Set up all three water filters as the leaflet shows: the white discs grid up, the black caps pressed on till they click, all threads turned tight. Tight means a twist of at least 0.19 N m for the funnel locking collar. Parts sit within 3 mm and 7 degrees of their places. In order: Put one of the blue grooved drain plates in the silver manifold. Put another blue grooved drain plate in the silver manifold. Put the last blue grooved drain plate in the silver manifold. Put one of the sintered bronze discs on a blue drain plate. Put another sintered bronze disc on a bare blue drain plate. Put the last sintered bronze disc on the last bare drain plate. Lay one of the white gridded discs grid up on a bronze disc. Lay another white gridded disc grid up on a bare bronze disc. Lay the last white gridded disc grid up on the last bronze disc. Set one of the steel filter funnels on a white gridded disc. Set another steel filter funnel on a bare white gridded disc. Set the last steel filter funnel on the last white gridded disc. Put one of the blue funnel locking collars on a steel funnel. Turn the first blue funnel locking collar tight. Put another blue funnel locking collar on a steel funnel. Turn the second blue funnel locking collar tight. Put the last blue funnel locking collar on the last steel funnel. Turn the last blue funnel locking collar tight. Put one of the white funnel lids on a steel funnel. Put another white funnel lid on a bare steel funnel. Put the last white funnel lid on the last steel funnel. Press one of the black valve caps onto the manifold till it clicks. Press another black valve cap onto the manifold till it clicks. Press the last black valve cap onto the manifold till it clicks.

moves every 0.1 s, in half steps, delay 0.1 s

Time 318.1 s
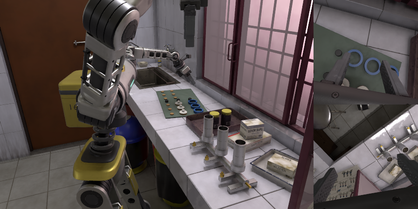C522 R521526426500600500506500600110e480506378 L547626638554582518534499406055e453566598

hold
L500500502
hold
hold
L502502500500494500500e500504502
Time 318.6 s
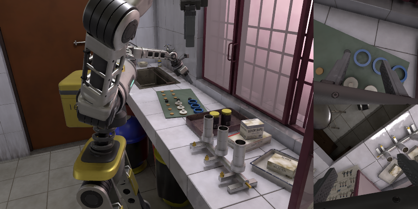C522 R521526426500600500506500600110e480506378 L546626639553583519534500406055e453566598

L504502501500486500500e502506502
L508502500500476500500
L509504502500468500500
L509506504500464500500
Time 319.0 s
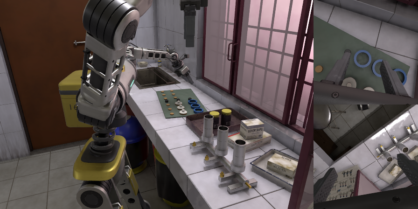C522 R521526426500600500506500600110e480506378 L547626640549583528549500413055e455567598

L507506505500462500500
L507508503500460500500
L507508503500460500500
L507510503500460500500
